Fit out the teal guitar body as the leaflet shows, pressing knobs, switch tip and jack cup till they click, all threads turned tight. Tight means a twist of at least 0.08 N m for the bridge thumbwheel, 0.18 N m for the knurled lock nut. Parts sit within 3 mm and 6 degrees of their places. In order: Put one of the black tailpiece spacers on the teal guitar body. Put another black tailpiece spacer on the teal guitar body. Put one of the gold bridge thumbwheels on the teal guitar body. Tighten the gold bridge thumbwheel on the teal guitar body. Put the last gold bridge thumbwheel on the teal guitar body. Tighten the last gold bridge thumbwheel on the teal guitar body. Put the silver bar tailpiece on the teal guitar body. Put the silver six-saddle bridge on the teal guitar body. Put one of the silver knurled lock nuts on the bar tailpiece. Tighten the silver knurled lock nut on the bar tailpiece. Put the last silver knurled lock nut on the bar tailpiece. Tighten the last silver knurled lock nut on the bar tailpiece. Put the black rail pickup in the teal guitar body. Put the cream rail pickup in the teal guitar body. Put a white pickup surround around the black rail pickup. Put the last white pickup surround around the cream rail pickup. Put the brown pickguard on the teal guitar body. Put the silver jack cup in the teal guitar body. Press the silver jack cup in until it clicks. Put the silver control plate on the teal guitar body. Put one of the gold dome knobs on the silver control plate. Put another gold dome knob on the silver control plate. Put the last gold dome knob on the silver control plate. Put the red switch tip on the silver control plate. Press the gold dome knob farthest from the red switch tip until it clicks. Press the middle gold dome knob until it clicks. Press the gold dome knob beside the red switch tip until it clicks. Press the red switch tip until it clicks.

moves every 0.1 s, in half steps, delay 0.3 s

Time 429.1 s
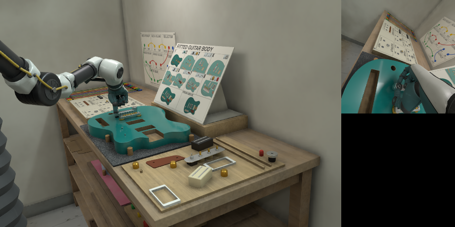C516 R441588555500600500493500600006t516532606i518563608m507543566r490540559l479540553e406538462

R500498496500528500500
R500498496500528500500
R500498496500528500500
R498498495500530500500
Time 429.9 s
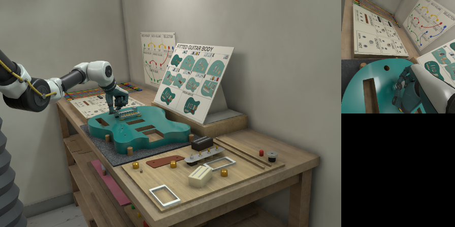C516 R440589555500600500533500594007t516532606i518564608m507544563r490542556l478541551e398541460

hold
hold
R499496497500500500500t506519489r500501499
hold
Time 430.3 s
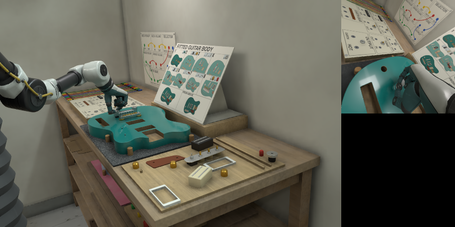C516 R440589555500600500546499589007t516532606i518564609m507544563r490542556l478541551e396541461

hold
hold
R496496498
hold
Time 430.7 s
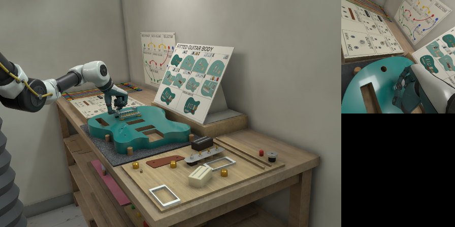C516 R440588555500600501546499589007t516532606i518563609m507544563r490543556l478541551e396541461

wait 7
Rt503511495i501487494
Rt500501500i500499500
Rt500498500i500502500
Rt500495501i500504500
Ri500504499
Rt500497500
Rt501499499m500499504r500499504l500500502
